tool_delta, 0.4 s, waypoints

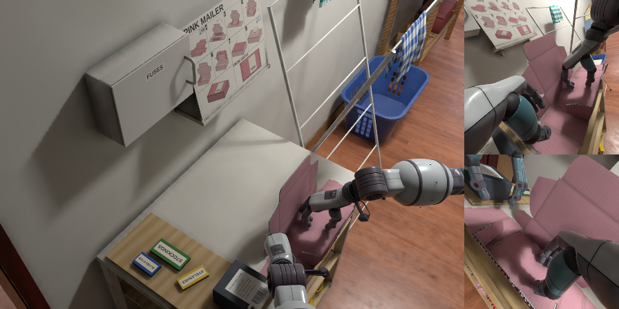R 287 1291 917, -1 100 1, -96 -2 29, 42, tips 21 27 153, 30 89 154, 6 89 154. L 149 1233 748, 12 96 26, 28 22 -93, 42, tips 22 -26 153, 30 -89 155, 6 -89 154. Base. Camera 2094, 0 73 69, 100 0 0

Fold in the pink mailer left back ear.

R500499516498500500502t503498501i500500500m500500500 L451476525505503453500t500499500i499500500m500500500 B500500500
